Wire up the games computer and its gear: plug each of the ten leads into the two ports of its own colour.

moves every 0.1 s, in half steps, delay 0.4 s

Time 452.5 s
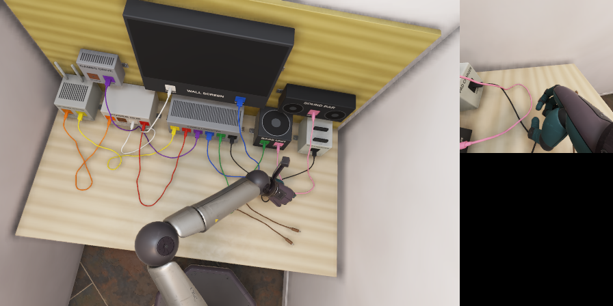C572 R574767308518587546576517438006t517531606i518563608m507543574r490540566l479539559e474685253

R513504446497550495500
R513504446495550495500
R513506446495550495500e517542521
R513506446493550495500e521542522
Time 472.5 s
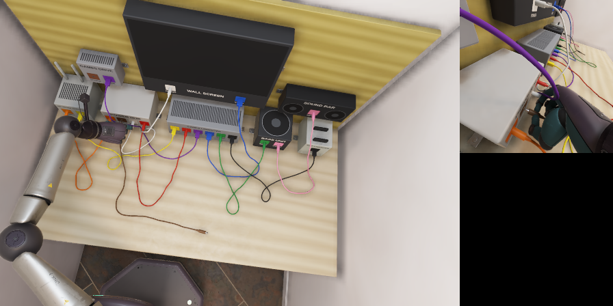C572 R421776362497592539600506494000t518536606i520556608m507545562r490543555l478542550e385715254

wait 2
R502498500500502500500
R502498500498504500500
R502498500498506498500
R502496500496508499500
R500498498496508499500
R500498498496506499500
R500498498496506499500
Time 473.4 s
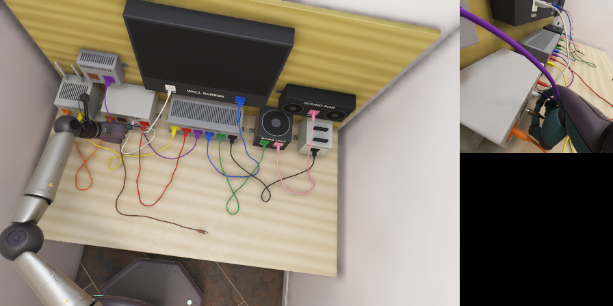C572 R421776362497592538600506493000t518536606i520556608m507545562r490543555l478542550e385715254

R502498500496506499500
R502498500496508499500
R502498500
R502498498496506501500
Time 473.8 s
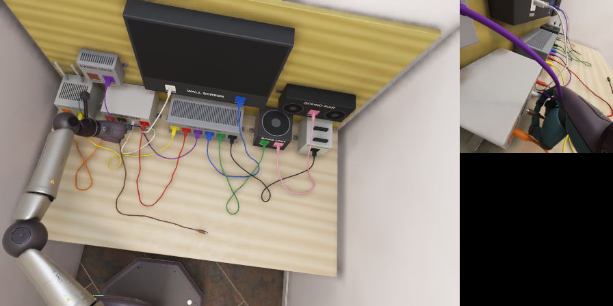C572 R421776362499593536599505488000t518536606i520556608m507545562r490543555l478542550e387716256

R502498500498506500500
R500498502498506500500
R502498508
R502496508502502500500
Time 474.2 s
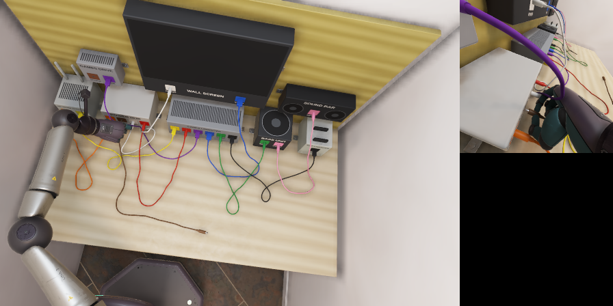C572 R421776363501594534599504485000t518536606i520556608m507545562r490543555l478542550e389717258

R501496506504500499500
R500496502506500499500t501510495i501489494
R500496500506500499500t502512494i501488493
R500494500506500499500t502514493i500486491
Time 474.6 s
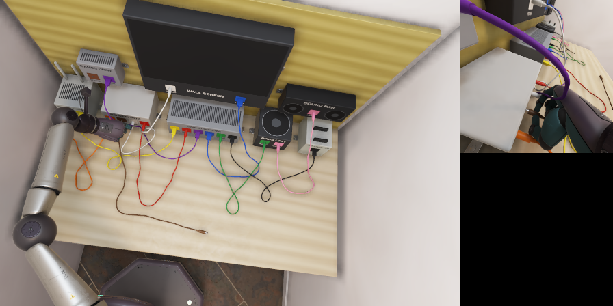C572 R421776363502594533598504482000t518536606i520556608m507545562r490543555l478542550e392717260

R498494500506500499500t502516491i499484489
R502494500506500499500t502512493i502488492
R502494500506500499500t502509496i502491495
R502494500508500498500t502510495i502490494
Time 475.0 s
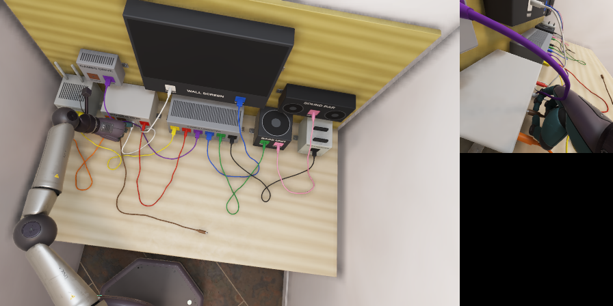C572 R421776364503593535598504481000t517536606i521556609m507545562r490543555l478542550e392718260

Rt502512494i502488493
R502496500506500499500t502514492i503486491
R502496500506500499500t503515491i503484490
R500494500t503517490i501482488
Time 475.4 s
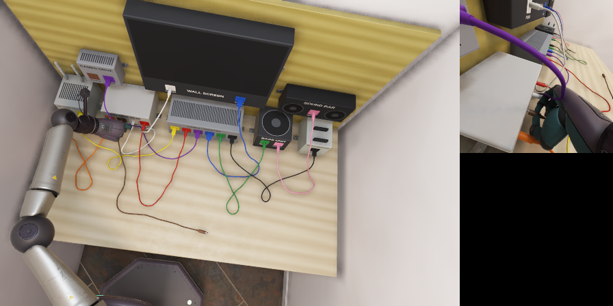C572 R421776364504592538598504482000t517536606i519556609m507545562r490543555l478542550e390718259

Ri503483488
Rt503512493i503487492
hold
Rt503514492i503486491
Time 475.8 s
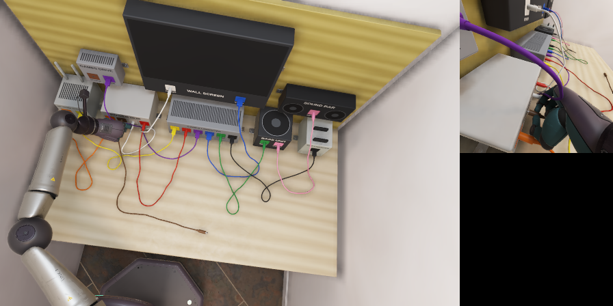C572 R421775365504591541598504482000t516536606i518556609m507545562r490543555l478542550e389718258

Rt503516491i504484489
Rt503518489i504483488
Rt503519488i504481486
R502498502
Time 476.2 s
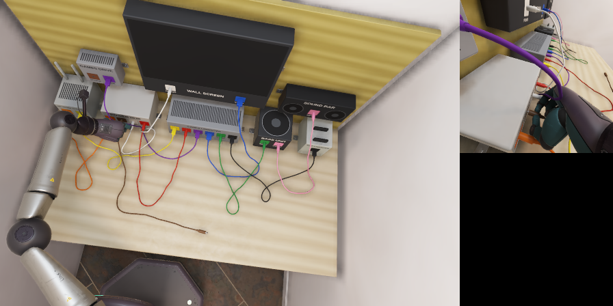C572 R421775365505591542598503482000t517536607i518556609m507545562r490543555l478542550e388718257

R503498505500498502500
R502498510
R503498512500496500500
R503498512500496500500
R503498512498496500500
R503498512
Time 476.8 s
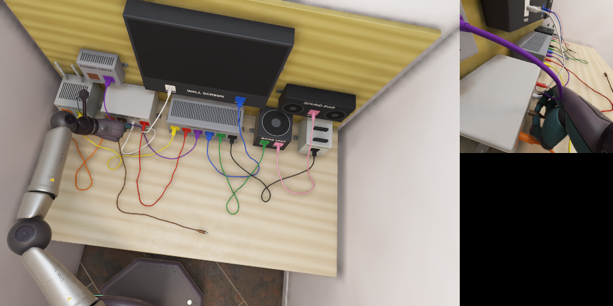C572 R421775365504591542598504482000t516536606i519556609m507545562r490543555l478542550e388718258

R503498512
hold
hold
hold
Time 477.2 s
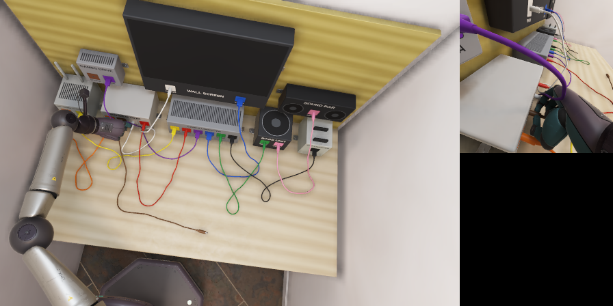C572 R421775366504591541599504483000t515536606i519556609m507545562r490543555l478542550e390718259

R501498506t505517490i504483488m500499501r500499501l500499501
R501498504t504509495i502492493m500499505r500498504
R500498502t503498501i500502498m500499507r500498507l501497505
Rt503494502i499506499m500498509r500498508l501498508
R502496500t503493502i499506499m499499508r500499503
Rt502495500i499505500m499500502r500500502
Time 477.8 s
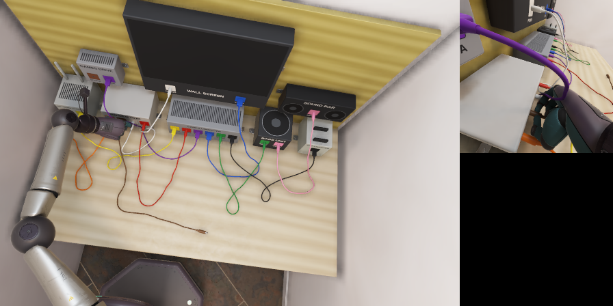C572 R421775366503591541599504484000t514537606i518556609m507545562r490543556l478542550e390718259

R501498494i500502500m500501502r500500502l500500502
R500498492
R499488488i500500501m500500502r500500502
R500476480t499499500
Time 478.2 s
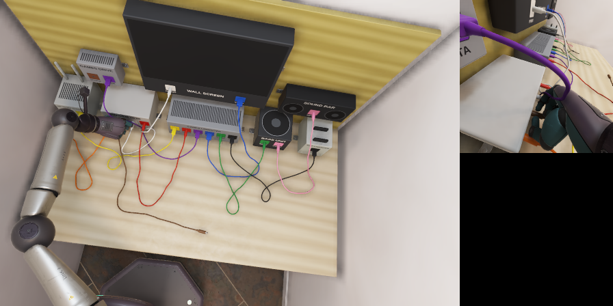C572 R421775367503591541599504484004t517533607i518561608m507543572r490540564l479539558e390718259

R498468462502504500500
R498466443502508500500t499501500e453480453
R494466415502516500500e439480436
R495466393502524498500e435480426
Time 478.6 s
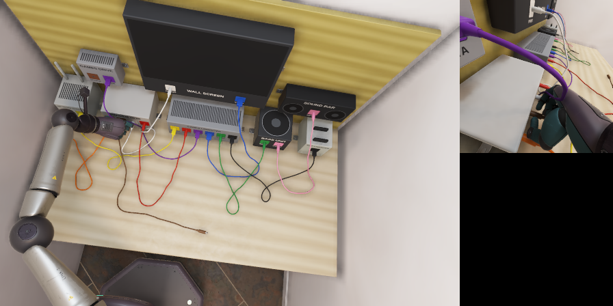C572 R421775366503591541599504484007t519531606i518563608m506544574r490540566l478539560e390717259

R508470376502532498500e435480420
R522476366502538498500e442484423
R547484371503544497500e455490436
R566492379503548497500e469498453
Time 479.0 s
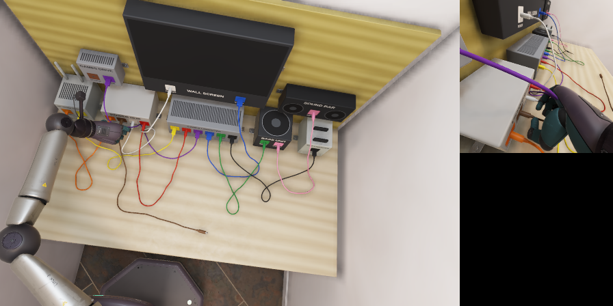C572 R420770359504591542598504481007t518531606i518563608m506543574r490540566l478539560e383714252

R580498390503552497500e482506473
R591502400503552495500
R594504406501552496500
R596506407501552496500
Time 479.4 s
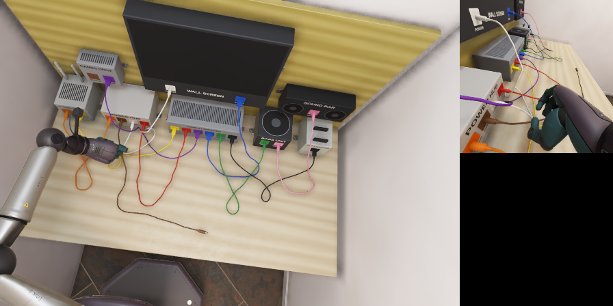C572 R423766339513590542593504463007t517531606i518563608m506543574r490540566l478539560e373710239

R597506409501552496500
R597506409501552496500
R597506409501552496500e514518526
R597506409501552496500e517518529
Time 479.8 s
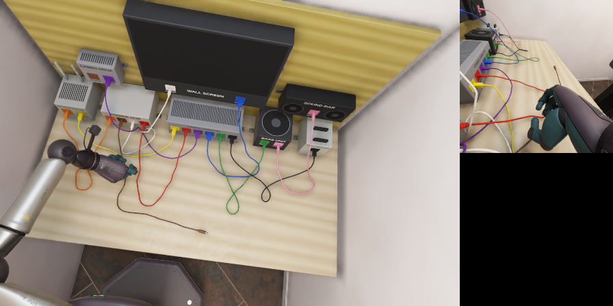C572 R436766322526589538579503439007t517531606i518563608m506543574r490540566l478539560e370711235

R597506411501552496500
R597506411501552494500
R597506411501552494500
R597506411501552494500
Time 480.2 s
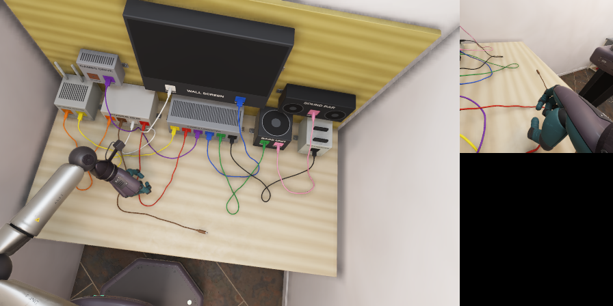C572 R452767308537588530559502419007t517531606i518563608m506543574r490540566l478539560e371712237

R597506411499552496500
R596508413499550496500e552518560
R592514416499550496500
R584524424499550494500
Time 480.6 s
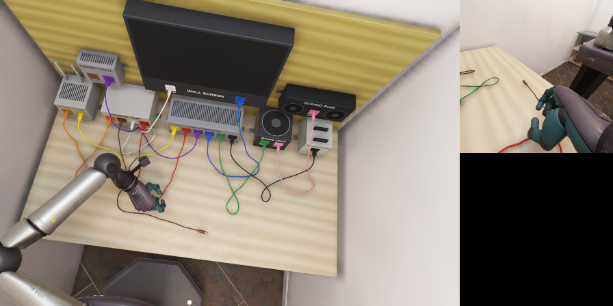C572 R468768293547586518534501406007t517531606i518563608m506543574r490540566l478539560e375715243

R568536438499546494500
R551546454499542496500
R533548472500532498500
R517544486500524498500
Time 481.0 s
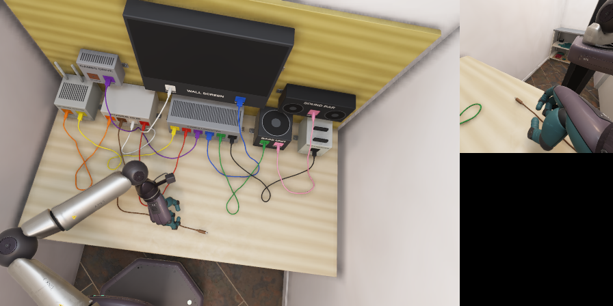C572 R483770279552585504506501400007t517531606i518563608m506543574r490540566l478539560e383717252

R507530494
hold
hold
hold
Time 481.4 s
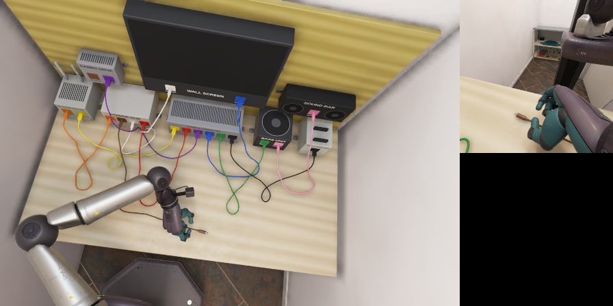C572 R493776270554584490482500402007t517531606i518563608m506543574r490540566l478539560e392721261

hold
hold
hold
hold
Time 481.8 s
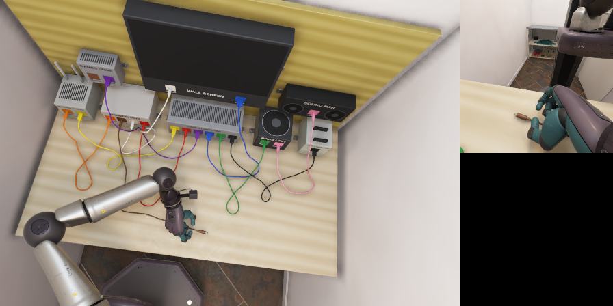C572 R493780270554583487476500403007t517531606i518563608m506543574r490540566l478539560e394723262

hold
R515508495
R529518492500502502500
R541528489
R545534488
R537532490e526524515
R525530491e521528510
R513526495e513524505
R509524496e507516503
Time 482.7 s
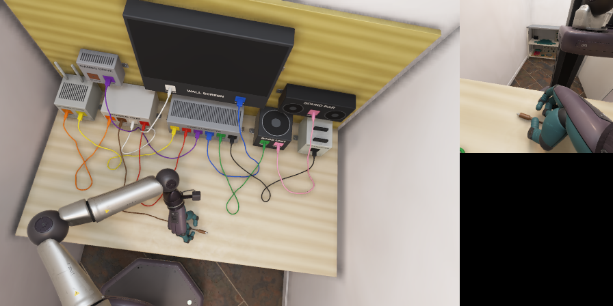C572 R496782269553584487476500403007t517531606i518563608m506543574r490540566l478539560e397724264

R505518497
hold
hold
Rt500505500i500495500
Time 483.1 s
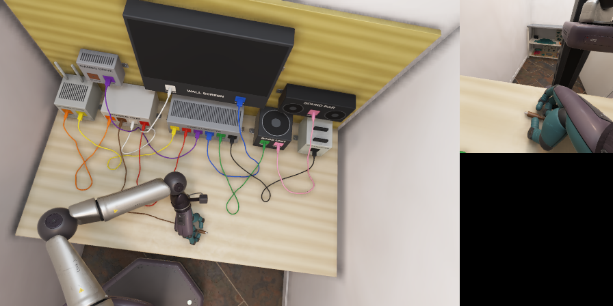C572 R501787268553584487475500403007t517531606i518563608m506543574r490540566l478539560e400728266

hold
R502502500i501495500
Ri501494500
Rt500500499i500496498
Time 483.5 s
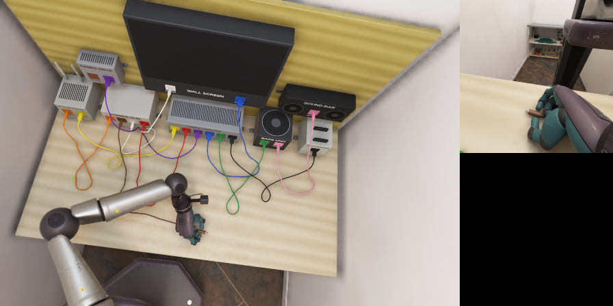C572 R502789267553584487475500403007t517531606i518563608m506543574r490540566l478539560e401729266

Rt501508495i502490494m500500497r500500498l501500498
Rt502516490i503484489r500500497l501500497
Rt502518490i503483489m500500497
Ri503483489m500500497r500500497l501500497
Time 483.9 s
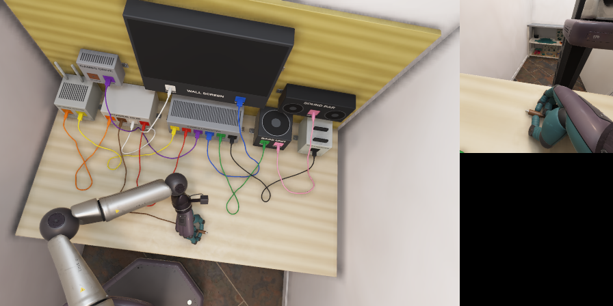C572 R502789267553584487475500403000t518535607i519558609m506543574r490540566l478539560e401729266

R502500498500500500500m500500497r500500497
Rm500500497l500500498
Rm500500497r500500497l500500498
hold
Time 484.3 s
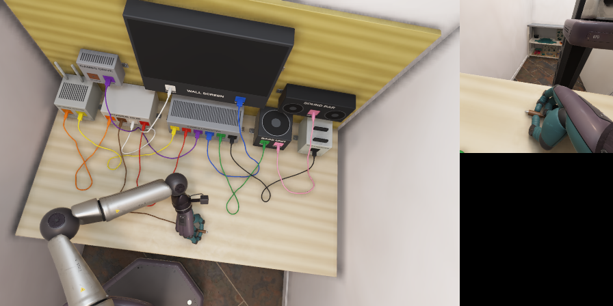C572 R502790268553584487475500403000t518536606i520556608m506543571r490540564l479539557e401729266

Rm500500497r500501497l500501498
hold
Rm500500497r500501498l500501498
hold
R502494498
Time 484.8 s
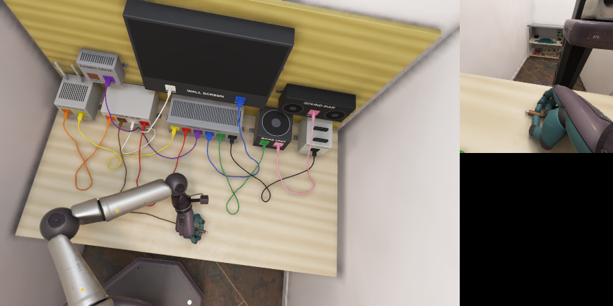C572 R502789268553584487476500403000t518536606i519556608m506544566r490540559l479540554e401729266

R500484498m500502499r499501499l500501499
R498468500500496500500t502516491i503484490
R493452504500492500500t502511494i503488493m500501499r499501499l500501499
R485434507498482502500t501508496i502492495r500501499
R476414513498474502500
R467398519498466502500e442450459
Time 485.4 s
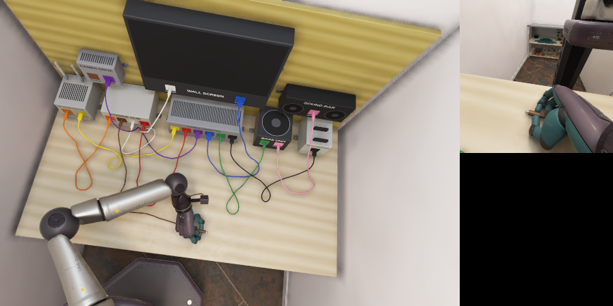C572 R502789267553584487475500403000t517536606i519556608m506544563r490542557l478541552e401729266

R458392525498460502500
R454396533498456502500
R447404538498454502500
R443416547498452502500
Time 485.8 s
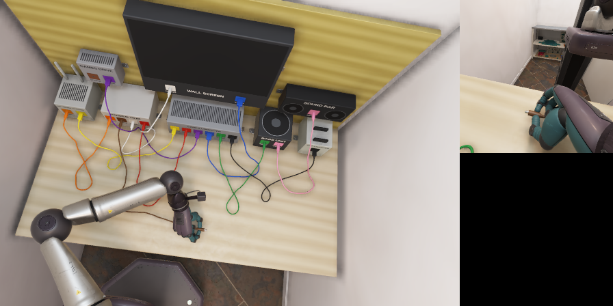C572 R500780269553584490483499401000t517535606i520556608m506545562r490543556l478542551e397723264

R438430554498452502500
R434442564498450502500
R429454569498450502500
R428462573498450502500
